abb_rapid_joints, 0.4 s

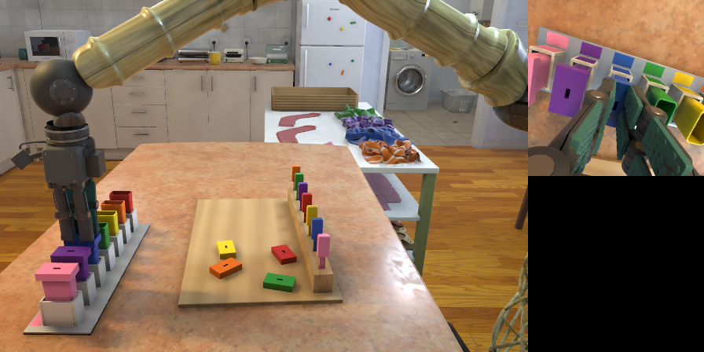R joints 126 28 -1 61 -18 -62 26, 888 -596 113, 1 -1 -100, -66 -75 0, 13. Torso joints 648. Base. Camera 1112 126 454, -62 -71 -34, -75 66 1
MoveAbsJ [125.6,28.0,-0.6,60.8,-17.7,-62.1,25.7], vmax, fine, tool0;
g_MoveTo 13.3;
Set_torso [647.9];
Set_base [0.0,0.0,0.0];

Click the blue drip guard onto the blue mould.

MoveAbsJ [123.3,28.3,-0.3,60.7,-17.4,-60.1,25.5], vmax, fine, tool0;
Set_torso [646.6];
Set_base [-0.1,0.0,0.0];
